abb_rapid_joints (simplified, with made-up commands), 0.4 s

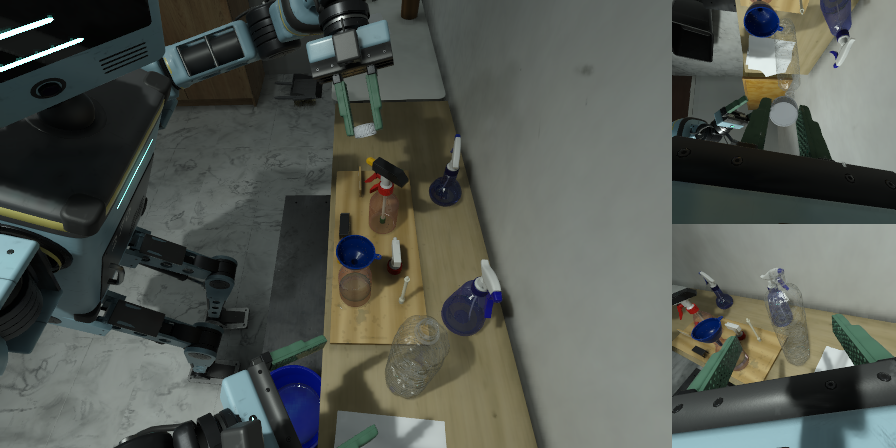R joints 97 88 -54 121 -87 31 1, 550 -343 278, 79 49 -37, 53 -85 0, 103. L joints 131 18 -58 77 -80 81 151, 582 -17 396, 19 -68 -71, 97 3 23, 30. Torso joints 322. Base. Camera 571 -426 720, -6 58 -81, 100 3 -5
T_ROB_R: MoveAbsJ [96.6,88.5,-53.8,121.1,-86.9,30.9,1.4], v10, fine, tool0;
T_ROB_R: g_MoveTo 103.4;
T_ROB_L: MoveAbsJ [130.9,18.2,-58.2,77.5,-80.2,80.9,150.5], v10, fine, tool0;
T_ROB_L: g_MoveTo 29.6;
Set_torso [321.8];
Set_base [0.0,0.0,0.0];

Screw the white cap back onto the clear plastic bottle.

T_ROB_R: MoveAbsJ [95.4,81.2,-56.6,118.0,-97.3,29.7,6.9], v150, fine, tool0;
T_ROB_R: g_MoveTo 99.8;
T_ROB_L: MoveAbsJ [130.7,18.3,-58.2,77.6,-80.2,80.8,150.5], v10, fine, tool0;
T_ROB_L: g_MoveTo 0.0;
Set_torso [323.0];
Set_base [-0.1,0.2,0.0];
